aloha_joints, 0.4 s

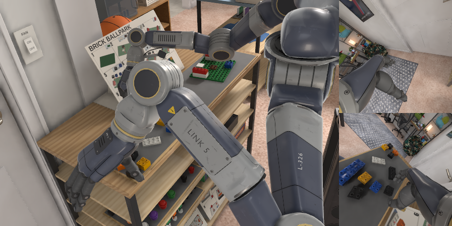R joints 19 53 -38 48 65 -85 -77, 585 -132 78, 0 -1 -100, 9 100 -1, 56, tips 15 11 124, 23 82 125, 6 83 125, -10 40 66, -21 39 59. L joints 85 71 -61 119 53 -102 49, 402 411 296, 0 0 -100, -82 -57 0, 96, tips 15 12 123, 21 -106 124, 4 -106 125, -13 -107 122, -28 -104 102. Torso joints 687. Base. Camera 144 747 755, 27 -75 -60, -96 -28 -9
[1.491, 1.238, -1.067, 2.082, 0.919, -1.778, 0.849, 1.00, 0.015, 0.012, 0.123, 0.021, -0.106, 0.124, 0.004, -0.106, 0.125, -0.013, -0.107, 0.122, -0.028, -0.104, 0.102, 0.333, 0.928, -0.659, 0.835, 1.134, -1.491, -1.346, 0.59, 0.015, 0.011, 0.124, 0.023, 0.082, 0.125, 0.006, 0.083, 0.125, -0.010, 0.040, 0.066, -0.021, 0.039, 0.059, 0.687, 0.000, 0.000, 0.000]

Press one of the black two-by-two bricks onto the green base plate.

[1.492, 1.237, -1.067, 2.082, 0.919, -1.778, 0.848, 1.00, 0.015, 0.012, 0.123, 0.021, -0.106, 0.124, 0.004, -0.106, 0.125, -0.013, -0.107, 0.122, -0.028, -0.104, 0.102, 0.275, 0.949, -0.652, 0.720, 1.147, -1.442, -1.426, 0.59, 0.015, 0.011, 0.124, 0.023, 0.082, 0.125, 0.006, 0.083, 0.125, -0.010, 0.040, 0.066, -0.021, 0.039, 0.060, 0.687, 0.000, 0.000, 0.000]
